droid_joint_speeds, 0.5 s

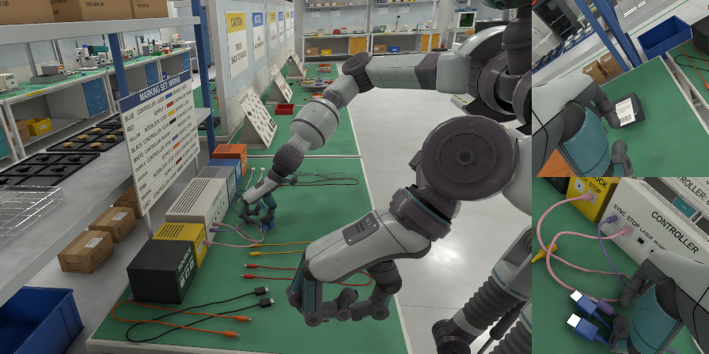R joints 104 54 -119 103 38 -35 67, 709 -255 1, 0 0 -100, 97 25 0, 6, tips 24 40 133, 26 77 135, 9 54 93. L joints 119 106 -94 136 67 -68 44, 466 493 309, 1 1 -100, -98 -18 -1, 10, tips 24 -37 133, 26 -80 135, 9 -54 93. Torso joints 511. Base. Camera 495 863 675, 14 -90 -40, -99 -14 -5

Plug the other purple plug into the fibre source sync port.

[-0.01, -0.01, 0.01, 0.01, -0.01, -0.02, 0.01, 0.94, 0.000, 0.000, 0.000, 0.000, 0.000, 0.000, 0.000, 0.000, 0.000, 0.00, 0.00, 0.00, 0.00, 0.00, 0.00, 0.00, 0.92, 0.000, 0.000, 0.000, 0.000, 0.000, 0.000, 0.000, 0.000, 0.000, 0.000, 0.000, 0.000, 0.000]
